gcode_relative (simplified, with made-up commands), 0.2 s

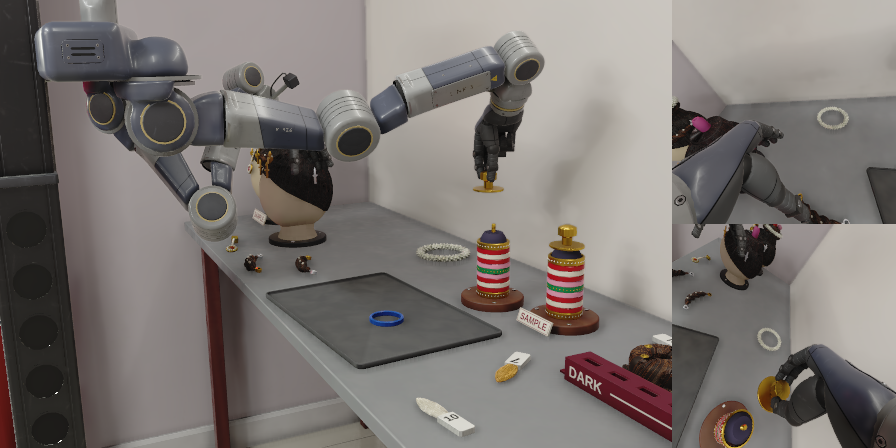R 679 -227 994, -1 0 -100, 36 93 0, 22, tips 15 27 124, 24 64 125, 6 64 125, -10 42 56, -22 41 51. L 478 142 979, 16 -30 -94, -88 -48 1, 96, tips 15 12 123, 21 -106 124, 4 -106 125, -13 -107 122, -28 -104 102. Base. Camera -124 -1321 1209, 40 89 -22, 91 -42 -3

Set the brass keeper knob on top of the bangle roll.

T1 G91 G1 X-3.0 Y-0.4 Z2.0 A0.0 B-0.2 C0.0 S6.7
T2 G91 G1 X-3.0 Y-0.4 Z1.5 A-0.1 B-0.1 C0.0 S96.0
M100 (base) -1.1 0.9 -0.1
